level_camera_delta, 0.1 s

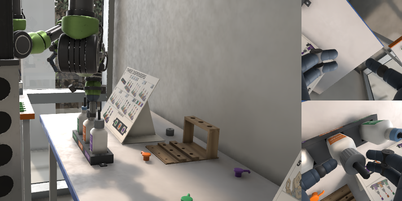R -205 330 1275, -8 92 39, -16 -40 90, 47, tips 0 -33 130, 12 31 130, -12 32 131. L -406 222 1617, 0 100 0, -90 0 43, 45, tips 0 32 130, 12 -31 131, -12 -31 131. Base. Camera 464, 1 20 98, 100 -5 0

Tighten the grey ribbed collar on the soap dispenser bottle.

R498500498500428500501t500500500i500500500m500500500 L500500500500500500499t500500500i500500499m500500499 B500500500
